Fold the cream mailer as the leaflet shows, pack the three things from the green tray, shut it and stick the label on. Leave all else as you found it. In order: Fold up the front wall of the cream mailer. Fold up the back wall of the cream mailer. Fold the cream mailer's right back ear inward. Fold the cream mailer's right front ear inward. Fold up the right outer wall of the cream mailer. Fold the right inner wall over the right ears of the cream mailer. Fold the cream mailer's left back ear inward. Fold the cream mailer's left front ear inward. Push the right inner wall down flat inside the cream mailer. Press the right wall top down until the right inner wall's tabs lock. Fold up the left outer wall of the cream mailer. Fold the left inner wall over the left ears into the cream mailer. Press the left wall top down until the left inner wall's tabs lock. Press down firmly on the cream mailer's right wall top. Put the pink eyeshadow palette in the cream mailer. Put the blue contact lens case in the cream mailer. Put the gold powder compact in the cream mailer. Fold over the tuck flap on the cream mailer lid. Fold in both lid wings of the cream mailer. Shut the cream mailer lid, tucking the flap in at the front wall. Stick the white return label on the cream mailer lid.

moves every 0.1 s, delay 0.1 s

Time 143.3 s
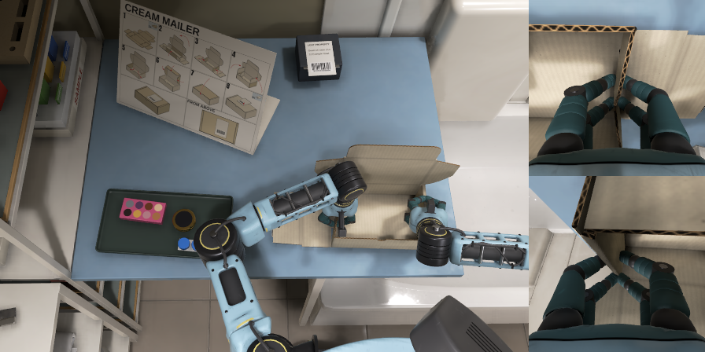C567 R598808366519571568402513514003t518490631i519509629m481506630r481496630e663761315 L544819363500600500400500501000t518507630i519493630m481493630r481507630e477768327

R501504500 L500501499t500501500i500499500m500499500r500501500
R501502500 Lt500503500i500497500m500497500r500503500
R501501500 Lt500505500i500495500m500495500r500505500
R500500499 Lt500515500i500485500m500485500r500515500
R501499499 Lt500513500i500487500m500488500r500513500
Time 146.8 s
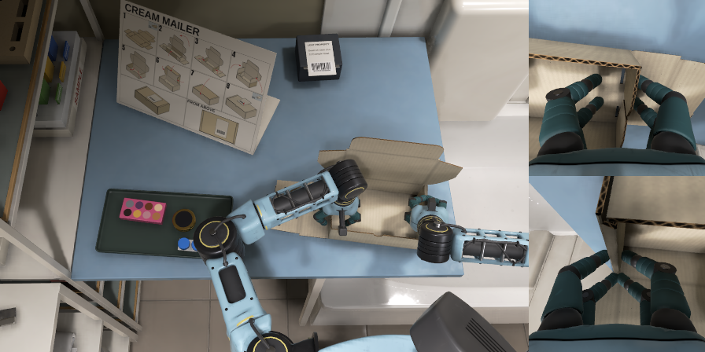C567 R599807366519573566402513514012t519484631i519513630m481506630r481496630e663761315 L545817363500600500400500501039t518527631i519473631m481473631r481527631e477768327

hold
Ri500501502
Ri500501501
hold
hold
R500499499
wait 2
L499503497504506499500
L499506496508511499500
L499509494511510499500
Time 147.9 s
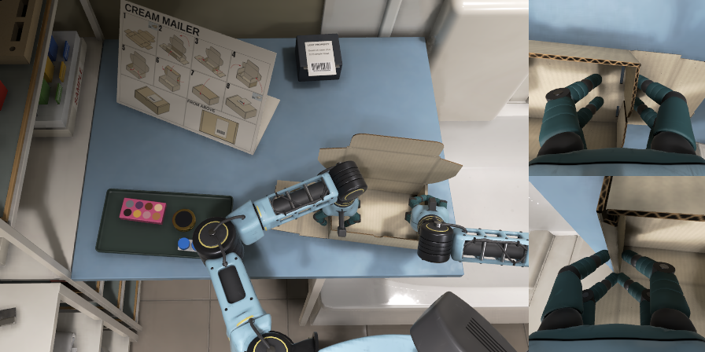C567 R599807366519573566402513514013t519484631i519514632m481506630r481496630e663760315 L545818363500600502400500505039t518527631i519473631m481473631r481528631e477768327

L499509494511506499500
L500506495511502499500
L500504497511500499500e491499496
L499504497510500499500t500500501
L499504497510500499500t501500501
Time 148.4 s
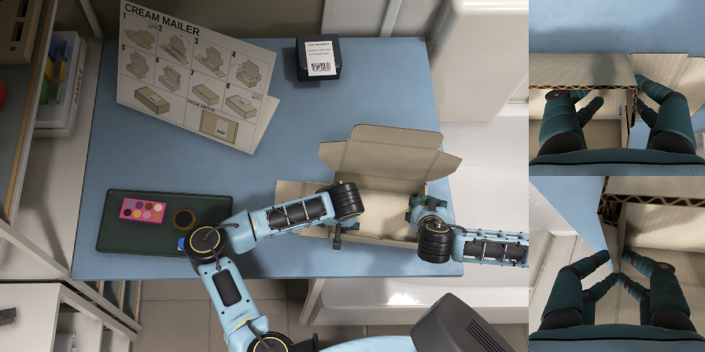C567 R599807366519573566402513514013t519484631i519514632m481506630r481496630e663760315 L545819361502598519401500512038t518528630i519473630m481473631r481528631e472769324

L499504498508500499500i500498501
L500504498507500499500
hold
L499505499502500499500
Li500498502
